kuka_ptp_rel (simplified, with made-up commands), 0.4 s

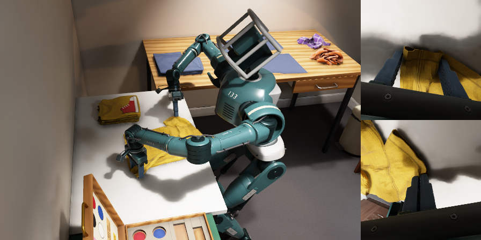R joints 107 90 -125 134 105 -54 -147, 290 -231 23, 1 55 -84, 0 -84 -55, 2. L joints 96 22 -110 75 99 -76 -106, 543 124 18, 0 2 -100, 41 -91 -2, 58. Torso joints 302. Base. Camera 617 1120 1100, -20 -76 -63, -97 22 4

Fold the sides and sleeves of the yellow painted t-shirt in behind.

R: GRIP(1.1)
L: PTP_REL {A1 -0.17, A2 -0.75, A3 0.19, A4 -0.68, A5 0.03, A6 -0.15, A7 0.13}
L: GRIP(44.3)
